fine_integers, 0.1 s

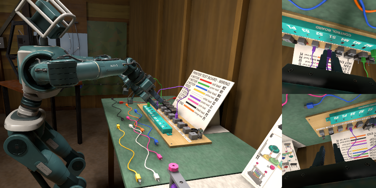R 541 -338 198, 70 -1 -71, 0 100 0, 26. L 603 -125 94, 71 -2 -71, 2 100 -1, 13. Base. Camera 209 -1224 467, 26 93 -25, 97 -26 3
54114,-33846,19833,35,23605,-72,2600,60280,-12467,9365,167,23576,-147,1301,0,0,0

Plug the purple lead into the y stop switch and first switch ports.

54127,-33848,19817,40,23608,-77,2600,60287,-12456,9176,165,23574,-145,39,1,-12,0
